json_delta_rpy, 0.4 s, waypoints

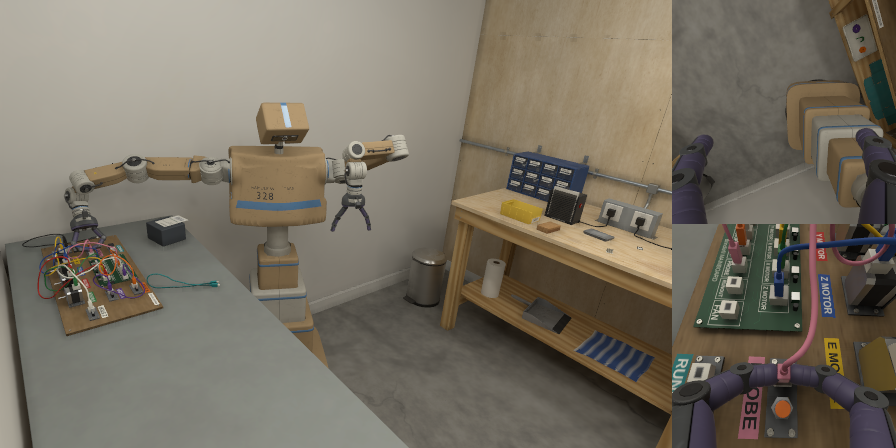R 208 -726 31, 62 28 -73, 42 -91 1, 5, tips 0 -11 129, 0 10 131. L 313 262 145, 0 0 -100, 0 -100 0, 126, tips 0 75 146, 0 -74 147. Base. Camera 1847 -171 814, -90 22 -38, 21 98 6

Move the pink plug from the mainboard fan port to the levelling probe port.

{"right": {"position": {"x": 0.4, "y": 2.0, "z": -10.0}, "rotation": {"roll": -0.8, "pitch": 2.2, "yaw": 0.0}, "grip": 0.00, "thumb": {"thumb_x": 0.0, "thumb_y": 15.2, "thumb_z": -9.8}, "index": {"index_x": 0.0, "index_y": -25.7, "index_z": -19.3}}, "left": {"position": {"x": 0.1, "y": -0.6, "z": 0.1}}}
